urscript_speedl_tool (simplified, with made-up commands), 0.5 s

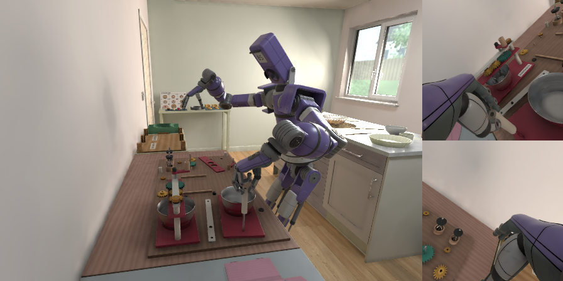R -112 199 1445, 0 100 0, -98 0 -17, 96, tips 15 -12 123, 21 106 124, 4 106 125, -13 107 122. L 113 358 675, -5 100 -1, 99 5 -10, 9, tips 14 -35 124, 24 -59 125, 5 -58 125, -10 -43 56. Base. Camera 542, 0 28 96, 100 0 0

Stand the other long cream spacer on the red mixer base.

right: speedl(in_tool([0.000, 0.000, 0.000, 0.00, 0.00, 0.00]), a=5)
right: rq_move(0)
right: set_thumb([0.000, 0.000, 0.000])
right: set_index([0.000, 0.000, 0.000])
right: set_middle([0.000, 0.000, 0.000])
right: set_ring([0.000, 0.000, 0.000])
left: speedl(in_tool([0.001, 0.007, 0.091, 0.02, -0.01, 0.00]), a=5)
left: rq_move(255)
left: set_thumb([0.000, 0.000, 0.000])
left: set_index([0.000, 0.000, 0.000])
left: set_middle([0.000, 0.000, 0.000])
left: set_ring([0.000, 0.000, 0.000])
set_base([0.000, 0.000, 0.000])
